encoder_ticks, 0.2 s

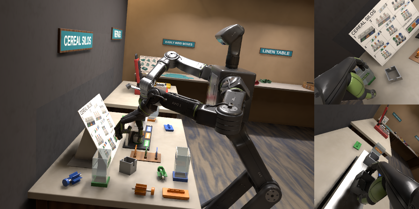R joints 106 29 -125 100 -96 96 -23, 471 -239 158, 1 -1 -100, 1 -100 1, 68, tips 15 5 124, 23 87 125, 6 88 125, -10 41 58, -22 40 54. L joints 49 73 -50 114 64 -61 27, 477 327 190, 0 0 -100, -98 22 0, 67, tips 15 -6 124, 24 -88 126, 6 -88 126, -10 -40 66, -21 -39 59. Torso joints 425. Base. Camera 369 1462 605, 1 -97 -22, -99 -3 10
3250,2375,627,3182,953,3136,1789,68,15,5,124,23,87,125,6,88,125,-10,41,58,-22,40,54,2607,2883,1484,3344,2779,1350,2356,67,15,-6,124,24,-88,126,6,-88,126,-10,-40,66,-21,-39,59,425,0,0,2048

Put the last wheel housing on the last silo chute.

3273,2385,635,3197,962,3151,1778,68,16,5,124,23,88,125,6,87,125,-10,41,61,-21,39,58,2562,2823,1450,3329,2723,1403,2327,68,15,-5,124,24,-88,126,6,-88,126,-10,-40,66,-22,-39,59,425,0,0,2048
